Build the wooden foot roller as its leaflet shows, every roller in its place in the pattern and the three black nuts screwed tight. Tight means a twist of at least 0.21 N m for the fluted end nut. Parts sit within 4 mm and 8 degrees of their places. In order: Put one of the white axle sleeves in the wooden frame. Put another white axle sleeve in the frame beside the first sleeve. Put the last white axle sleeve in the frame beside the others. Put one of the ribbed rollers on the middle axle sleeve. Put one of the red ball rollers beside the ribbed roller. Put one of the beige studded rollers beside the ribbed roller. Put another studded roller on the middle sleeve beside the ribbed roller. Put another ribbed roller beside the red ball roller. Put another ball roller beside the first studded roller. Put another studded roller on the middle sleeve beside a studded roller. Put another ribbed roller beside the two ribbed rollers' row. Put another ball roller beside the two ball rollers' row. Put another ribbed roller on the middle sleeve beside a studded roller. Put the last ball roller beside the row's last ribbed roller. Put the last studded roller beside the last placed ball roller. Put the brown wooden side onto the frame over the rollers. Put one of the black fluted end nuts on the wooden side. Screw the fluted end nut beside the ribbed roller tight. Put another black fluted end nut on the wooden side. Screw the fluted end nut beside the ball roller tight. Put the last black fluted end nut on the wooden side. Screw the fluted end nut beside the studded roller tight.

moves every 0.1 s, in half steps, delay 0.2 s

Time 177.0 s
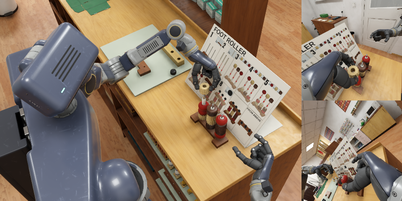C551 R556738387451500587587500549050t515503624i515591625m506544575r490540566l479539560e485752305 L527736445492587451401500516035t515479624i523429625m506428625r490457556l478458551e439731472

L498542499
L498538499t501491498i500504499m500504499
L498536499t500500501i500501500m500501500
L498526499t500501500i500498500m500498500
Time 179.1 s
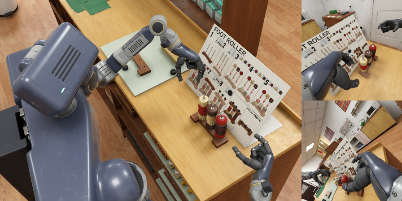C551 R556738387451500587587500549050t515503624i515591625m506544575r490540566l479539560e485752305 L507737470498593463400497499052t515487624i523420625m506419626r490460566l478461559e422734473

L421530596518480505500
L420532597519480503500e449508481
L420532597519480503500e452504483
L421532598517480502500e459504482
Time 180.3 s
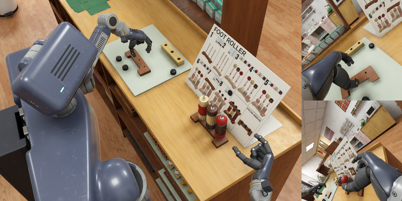C551 R556738387451500587587500549050t515503624i515591625m506544575r490540566l479539560e485752305 L459760532501600498410500456052t515487624i523420625m506419626r490460566l478461560e398737463

L499512502
L499502497502500501500
hold
hold
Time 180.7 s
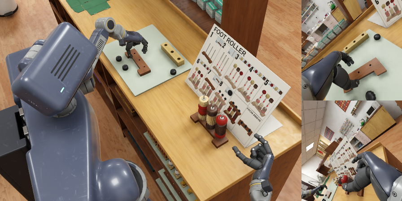C551 R556738387451500587587500549050t515503624i515591625m506544575r490540566l479539560e485752305 L458764534500600499411500454052t515487624i523420625m506419626r490460566l478461560e398739461

hold
hold
L500496496
hold
L499498497
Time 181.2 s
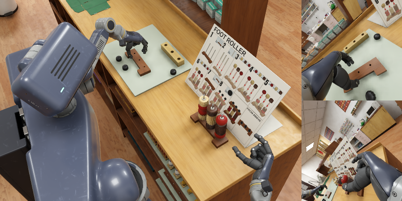C551 R556738387451500587587500549050t515503624i515591625m506544575r490540566l479539560e485752305 L458764534500600500411500454052t515487624i523420625m506419626r490460566l478461560e398739461

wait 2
L501514498
L502530496
L500536496
L499536497t500496500i500504500m500505499
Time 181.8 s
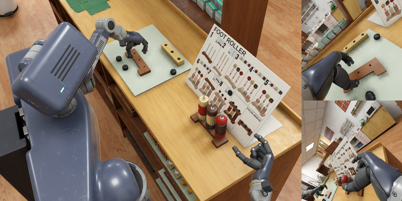C551 R556738387451500587587500549050t515503624i515591625m506544575r490540566l479539560e485752305 L458767533500600500411500454052t515487624i523420625m506419626r490460566l478461560e399740460

L498532499t500488500i500512500m500513499
L499524497t500488500m500512500
L499514497t500497500i500501500m500501500
Lt501490497i500503499m500503498r500500498l500500498
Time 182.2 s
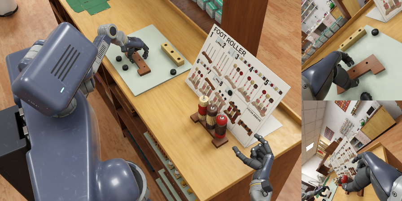C551 R556738387451500587587500549050t515503624i515591625m506544575r490540566l479539560e485752305 L458774533500600500411500454037t515480624i523428625m506428625r490460566l478461560e400742458

Lt502479494i499508498m500508496r500500497l501500497
Lt503474492i499512497m499512496
Lt502476493i499512497r500500497l501499497
Lt502475493i499514497m499514496r500500497
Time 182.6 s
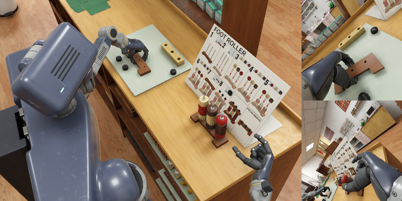C551 R556738387451500587587500549050t515503624i515591625m506544575r490540566l479539560e485752305 L458775533500600500411500454033t515476624i523428625m506428624r490460563l479461557e400742457

L499494497l500500498
L498478499t502474492r500500497l500500498
L499456497l500500498e491488513
L511434483503500499500e491488513
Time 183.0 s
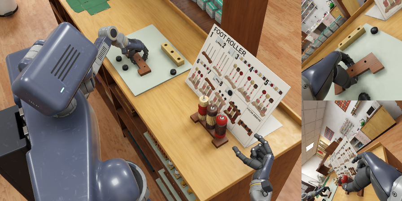C551 R556738387451500587587500549050t515503624i515591625m506544575r490540566l479539560e485752305 L458773533500600500411500454032t515477624i524429625m506429625r490460560l479460554e400742458

L526422464r500499498l500499498e497492510
L550430438e507500504
L568446416e515508497
L576456407499498502500r499499499l500499499
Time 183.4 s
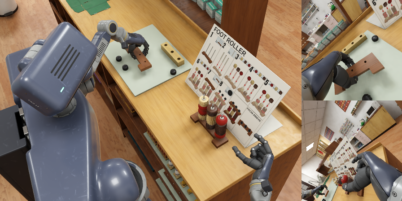C551 R556738387451500587587500549050t515503624i515591625m506544575r490540566l479539560e485752305 L464759526500600501411501454032t515477624i524429625m506429625r490459557l478459552e399740460

L576456407
L575454409498498499500
L575454409r500498499e534494521
L577456410e538486530
